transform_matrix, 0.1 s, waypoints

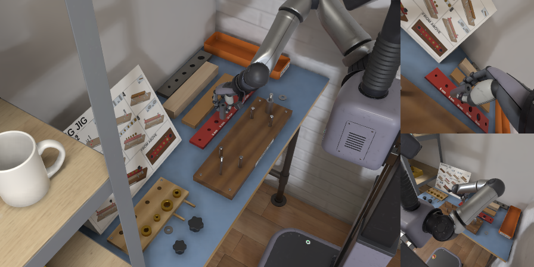R 451 -27 141, 0 0 -100, 99 -14 0, 13, tips 13 26 105, 20 51 106, 5 53 105, -8 35 48. Base. Camera 54 883 1113, 31 -60 -74, -88 -47 0
matrix: 0.138 0.990 0.002 0.451 0.990 -0.138 -0.003 -0.027 -0.003 0.002 -1.000 0.141; gripper: 0.013; thumb: 0.013 0.026 0.105; index: 0.020 0.051 0.106; middle: 0.005 0.053 0.105; ring: -0.008 0.035 0.048
base: 0.000 0.000 0.000

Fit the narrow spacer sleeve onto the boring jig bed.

matrix: -0.092 0.996 -0.001 0.405 0.996 0.092 0.005 0.057 0.005 -0.001 -1.000 0.157; gripper: 0.000; thumb: 0.014 0.035 0.102; index: 0.019 0.046 0.104; middle: 0.005 0.050 0.104
base: 0.000 -0.001 0.000
